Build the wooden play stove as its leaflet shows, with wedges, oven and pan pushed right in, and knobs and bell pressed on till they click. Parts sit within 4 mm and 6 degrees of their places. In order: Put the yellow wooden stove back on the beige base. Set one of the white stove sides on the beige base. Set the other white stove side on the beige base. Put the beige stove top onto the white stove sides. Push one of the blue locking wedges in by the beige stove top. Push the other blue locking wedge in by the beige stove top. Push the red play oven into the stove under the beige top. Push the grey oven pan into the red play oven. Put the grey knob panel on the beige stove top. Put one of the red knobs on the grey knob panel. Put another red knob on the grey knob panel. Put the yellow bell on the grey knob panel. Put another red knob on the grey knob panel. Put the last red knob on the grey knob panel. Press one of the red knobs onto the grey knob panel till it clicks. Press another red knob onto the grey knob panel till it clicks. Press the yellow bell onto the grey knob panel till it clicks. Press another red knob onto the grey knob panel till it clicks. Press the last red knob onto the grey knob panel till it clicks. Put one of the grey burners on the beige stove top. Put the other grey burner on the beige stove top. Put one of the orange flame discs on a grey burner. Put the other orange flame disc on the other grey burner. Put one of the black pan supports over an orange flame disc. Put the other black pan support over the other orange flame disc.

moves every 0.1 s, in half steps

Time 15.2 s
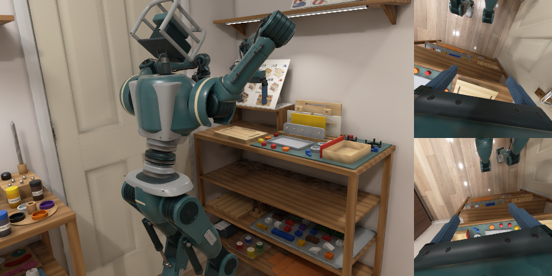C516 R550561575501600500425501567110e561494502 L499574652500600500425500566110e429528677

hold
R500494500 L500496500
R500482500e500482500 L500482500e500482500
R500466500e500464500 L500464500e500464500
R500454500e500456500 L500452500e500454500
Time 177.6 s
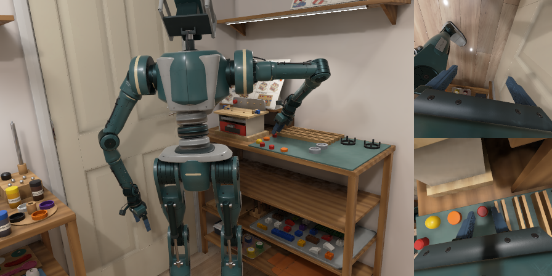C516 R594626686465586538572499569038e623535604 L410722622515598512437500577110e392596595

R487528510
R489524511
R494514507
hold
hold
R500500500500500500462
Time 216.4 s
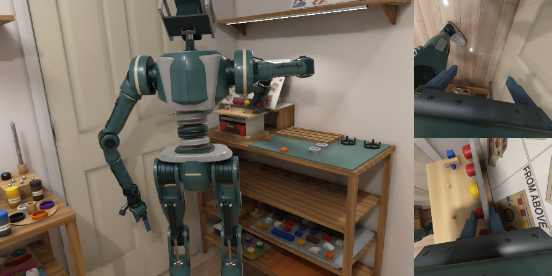C516 R569591717467587537573498569027e615533628 L410722622515598512437500577110e392596595

hold
hold
hold
R492500508
R476500525
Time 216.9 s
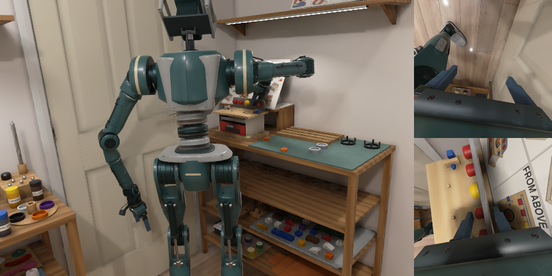C516 R569591717467587537573498569044e614533629 L410722622515598512437500577110e392596595

R462500540
R459500541
R467500531
R485498515
hold
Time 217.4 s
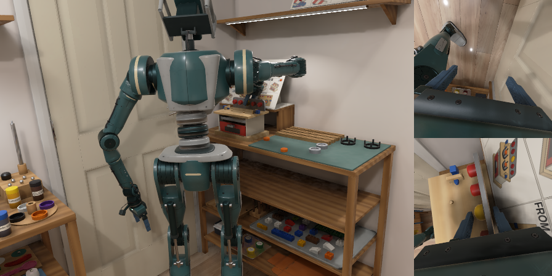C516 R561591726468587536573498569044e608533638 L410722622515598512437500577110e392596595

hold
hold
R500500500500500500460
R498500501500500500460
R498502501500500500460
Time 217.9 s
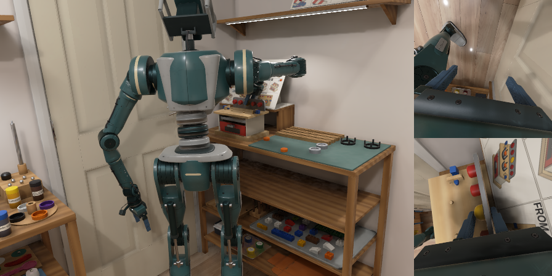C516 R561591726468587537573498569031e608533638 L410722622515598512437500577110e392596595

hold
hold
hold
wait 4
R500502500498500501515
hold
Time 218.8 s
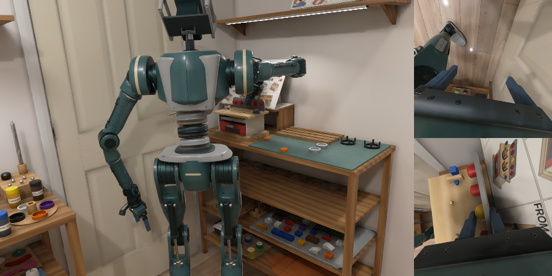C516 R561591726468587537573498569031e608533638 L410722622515598512437500577110e392596595

hold
hold
R493498509
R477498527
R464500539
